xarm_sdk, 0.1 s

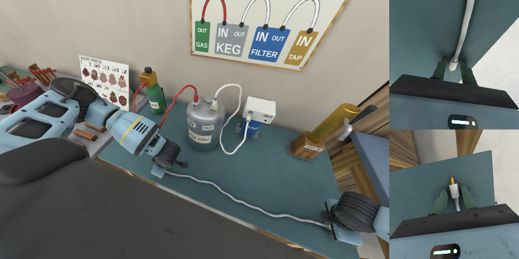R 377 -425 15, 2 -37 -93, -100 -5 0, 33. L 338 274 15, -1 38 -93, -100 -5 -1, 34. Base. Camera 167 28 605, 60 23 -77, 37 -93 0
right.set_servo_cartesian([376.8, -424.5, 14.9, 180.0, -22.0, -87.1])
right.set_gripper_position(259)
left.set_servo_cartesian([338.1, 273.6, 15.0, -179.6, 22.1, -87.1])
left.set_gripper_position(259)
base.move(0.0, 0.0, 0.0)

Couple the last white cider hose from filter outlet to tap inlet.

right.set_servo_cartesian([376.6, -424.4, 13.8, 180.0, -21.9, -87.0])
right.set_gripper_position(4)
left.set_servo_cartesian([338.1, 273.6, 14.0, -179.6, 22.1, -87.1])
left.set_gripper_position(0)
base.move(0.0, 0.1, 0.0)
